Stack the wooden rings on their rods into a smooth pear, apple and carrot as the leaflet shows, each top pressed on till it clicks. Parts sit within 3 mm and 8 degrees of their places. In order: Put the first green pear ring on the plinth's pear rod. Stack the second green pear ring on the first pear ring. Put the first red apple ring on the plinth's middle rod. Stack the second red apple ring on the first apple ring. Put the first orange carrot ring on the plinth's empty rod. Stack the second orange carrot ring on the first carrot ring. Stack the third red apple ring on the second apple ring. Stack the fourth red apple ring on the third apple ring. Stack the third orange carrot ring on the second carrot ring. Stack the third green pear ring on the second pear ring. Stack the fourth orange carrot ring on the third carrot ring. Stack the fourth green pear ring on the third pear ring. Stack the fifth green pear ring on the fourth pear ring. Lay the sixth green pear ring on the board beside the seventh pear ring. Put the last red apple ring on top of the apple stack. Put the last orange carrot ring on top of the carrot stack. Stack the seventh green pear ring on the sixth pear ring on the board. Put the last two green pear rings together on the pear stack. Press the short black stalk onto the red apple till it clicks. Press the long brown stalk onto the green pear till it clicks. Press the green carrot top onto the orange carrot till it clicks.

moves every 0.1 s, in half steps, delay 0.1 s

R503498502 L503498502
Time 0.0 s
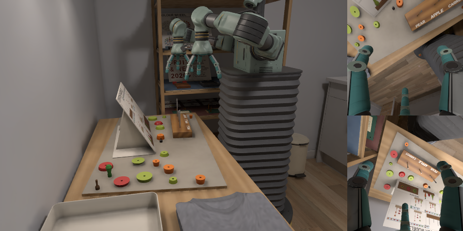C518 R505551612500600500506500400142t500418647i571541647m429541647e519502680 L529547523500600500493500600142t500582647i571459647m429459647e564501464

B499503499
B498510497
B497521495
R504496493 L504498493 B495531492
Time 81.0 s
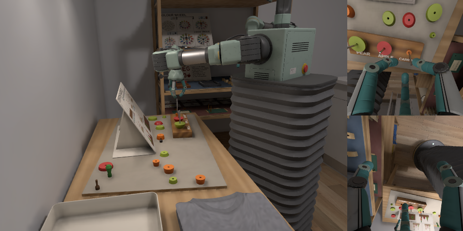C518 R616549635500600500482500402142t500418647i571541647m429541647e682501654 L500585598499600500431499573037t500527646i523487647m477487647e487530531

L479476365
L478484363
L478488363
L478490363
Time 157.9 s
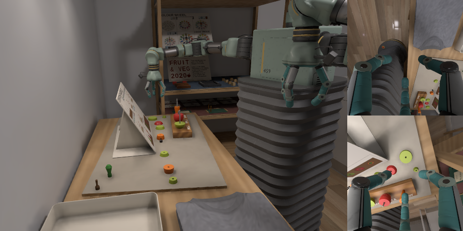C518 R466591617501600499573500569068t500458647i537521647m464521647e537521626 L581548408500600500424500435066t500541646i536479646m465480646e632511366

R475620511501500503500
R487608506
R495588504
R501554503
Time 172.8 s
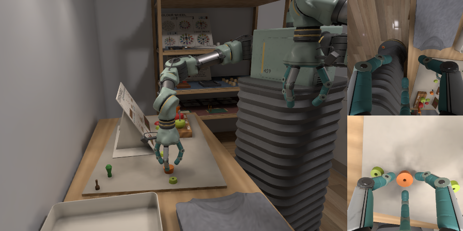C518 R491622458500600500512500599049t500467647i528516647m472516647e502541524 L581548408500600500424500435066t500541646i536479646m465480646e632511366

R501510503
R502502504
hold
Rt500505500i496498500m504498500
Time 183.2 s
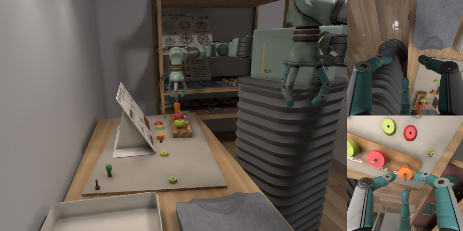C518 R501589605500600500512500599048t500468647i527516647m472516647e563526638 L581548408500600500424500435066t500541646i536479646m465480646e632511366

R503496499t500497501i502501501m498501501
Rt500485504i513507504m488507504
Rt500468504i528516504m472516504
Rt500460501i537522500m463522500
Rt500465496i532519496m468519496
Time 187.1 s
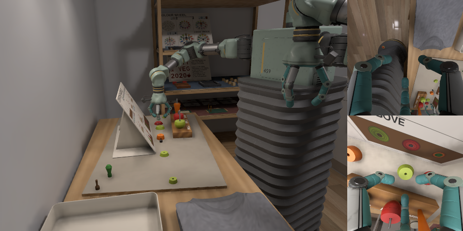C518 R476615577500600500507500600049t500468633i528516633m472516632e525524617 L581548408500600500424500435066t500541646i536479646m465480646e632511366

R502562501
R503548502
R504540500
R504538500
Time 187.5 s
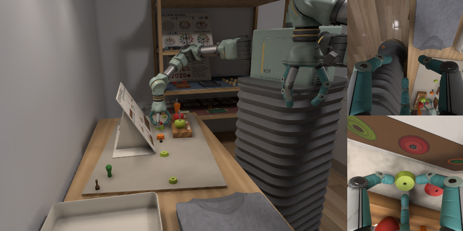C518 R475627578500600500507500600049t500468633i528516633m472516632e522528613 L581548408500600500424500435066t500541646i536479646m465480646e632511366

R503534499
R503526499i500500501
R503526499500498500500t500504501i495497501m505497501
hold
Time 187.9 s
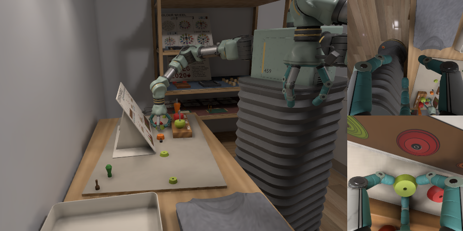C518 R476630578500600500507500600049t500469632i528517631m472517631e520529612 L582548408500600500424500435066t500541646i536479646m465480646e632511366

R503526502
Rt500499501i499498501m501499501
Rt500502500i495496499m505496499
Rt500505499i492494497m509494498
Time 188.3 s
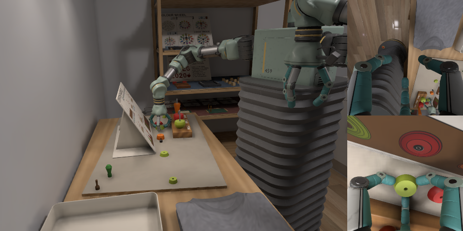C518 R475630577499600499506501600047t500470632i527517631m473517631e520529612 L582548408500600500424500435066t500541646i536479646m465480646e632511366

Rt500506499i490493497m511493497
hold
R504522505
R504518505
R504512505
R505508503
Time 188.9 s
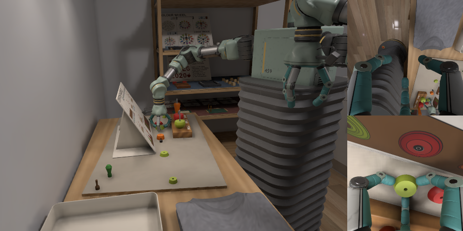C518 R475631577499600499506501600047t500470631i527517630m473517630e520530611 L582548408500600500424500435066t500541646i536479646m465480646e632511366

R503504502
R503500502
R503496502
R503494502
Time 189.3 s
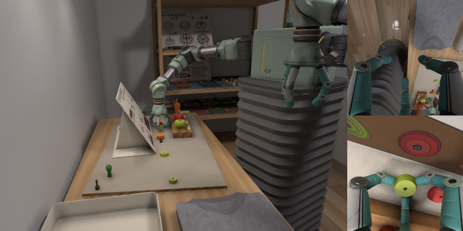C518 R475630577500600499506501600046t500469632i527516631m473516631e521529612 L581548408500600500424500435066t500541646i536479646m465480646e632511366

R503492502
R503490502
R503488499t500508497
R503484499i489495495
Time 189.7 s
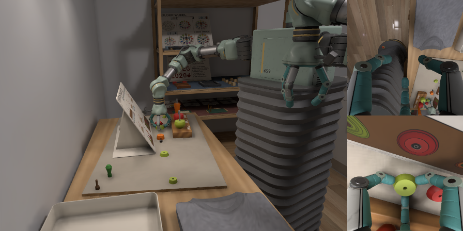C518 R476630578500600500506500600046t500469633i527515632m473515632e521529613 L581548408500600500424500435066t500541646i536479646m465480646e632511366

R503482499
R503478499
R501480505
R500486516
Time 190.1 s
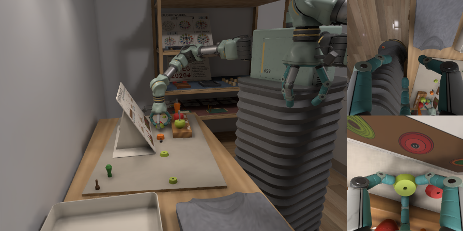C518 R476627578500600500506500600046t500469633i527516632m473516632e522528613 L581548408500600500424500435066t500541646i536479646m465480646e632511366

R496492533
R493494554
R490496571
R488496582
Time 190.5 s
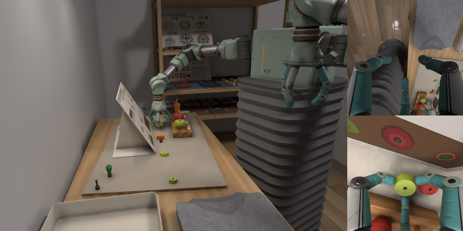C518 R475626584500600500506500600046t500469633i527516632m473516632e524527615 L581548408500600500424500435066t500541646i536479646m465480646e632511366

R490498578
R492498563
R496498542
R498502522
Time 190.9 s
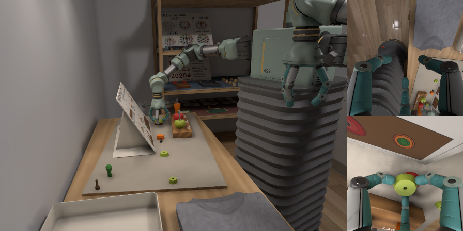C518 R473626596500600499506501600046t500469633i527516632m473516632e526527618 L581548408500600500424500435066t500541646i536479646m465480646e632511366

R499504509t500504498i494497497m506496497
Rt500501500i499500500m501500500
R503500499t500499501i501501501m499501501
Rt500498503i503502503m497502503
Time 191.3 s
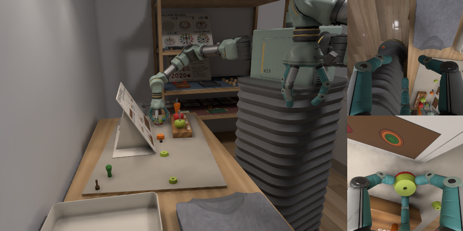C518 R472627598500600500506501600046t500469633i527516632m473516632e527527618 L581548408500600500424500435066t500541646i536479646m465480646e632511366

Rt500497504i504502504m496502504
hold
Rt500498502i502501503m498501503
Rt500498501
hold
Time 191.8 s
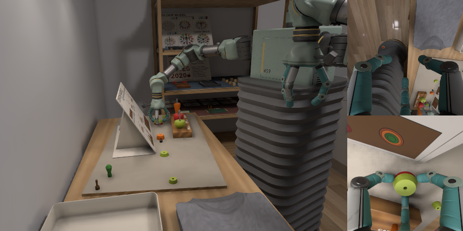C518 R472627598500600500506500600055t500466637i531518637m469518637e527527618 L581548408500600500424500435066t500541646i536479646m465480646e632511366

hold
Rt500499500
hold
hold
Rm499500500
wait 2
R503488499
R503480499
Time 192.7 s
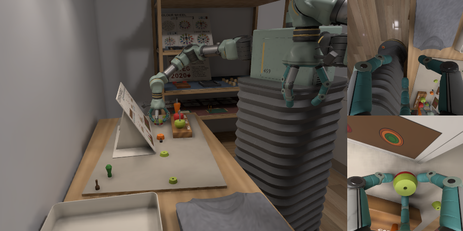C518 R472627598500600500506500600057t500464638i531518638m468518638e527527618 L581548408500600500424500435066t500541646i536479646m465480646e632511366

R503464499
R503448499
R503422499500494500500
R503404499500488500500
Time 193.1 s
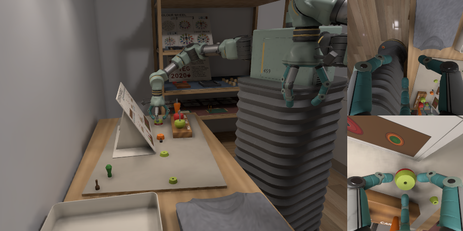C518 R472621598500600500506501600057t500464638i531518638m468518638e528526620 L581548408500600500424500435066t500541646i536479646m465480646e632511366

R503404499500486500500
R504418500500488500500
R503446499
hold
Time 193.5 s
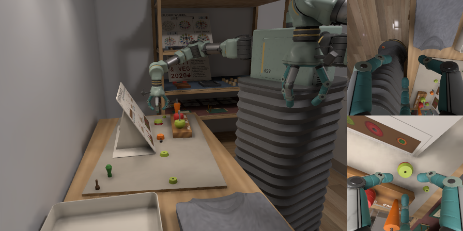C518 R473607598500600499499501600057t500464638i531518638m468518638e533523624 L581548408500600500424500435066t500541646i536479646m465480646e632511366

hold
hold
R503496499
hold
Rt500498502i502501502m499501502
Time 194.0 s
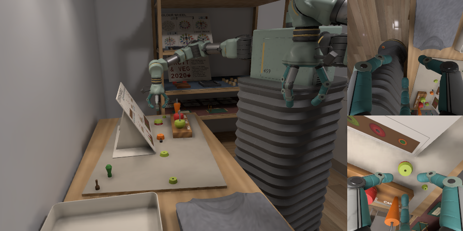C518 R472605598500600499498501600057t500464638i531518638m468518638e534522624 L581548408500600500424500435066t500541646i536479646m465480646e632511366

Rt500487507i511506507m490506507
Rt500471510i525514510m476514510
Rt500461507i534519507m466519507
Ri525515503m475515503
Ri518510499m482510499
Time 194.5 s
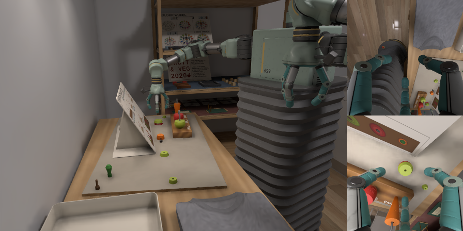C518 R472605598500600499498501600108t500437648i553531648m447531648e534522624 L581548408500600500424500435066t500541646i536479646m465480646e632511366

Rt500492499
hold
Rm499501500
hold
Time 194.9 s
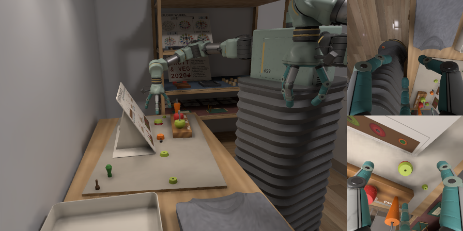C518 R472605598500600499498501600142t500419647i571541647m429541647e534522624 L581548408500600500424500435066t500541646i536479646m465480646e632511366

R503504499500498500500t500513500i492496500m507496500
R503518499500496500500t500512500i489494500m510494500
R503530499500494500500t500511499m509495499
R503538499502494501500t500506499i492495499m509495499
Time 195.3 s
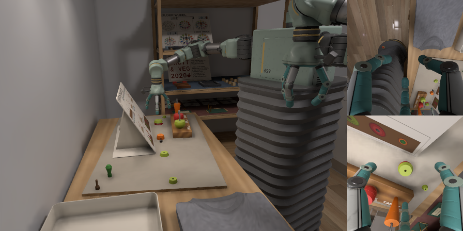C518 R472606598500600499497501600132t500428647i565537647m435537647e533523624 L581548408500600500424500435066t500541646i536479646m465480646e632511366

R503532499t500506500i491495500m509495500
R503520499500496500500t500505500i490495500m510494500
R503506499500498500500t500505500i490494500m511494500
Rt500506500i490495500m510494500
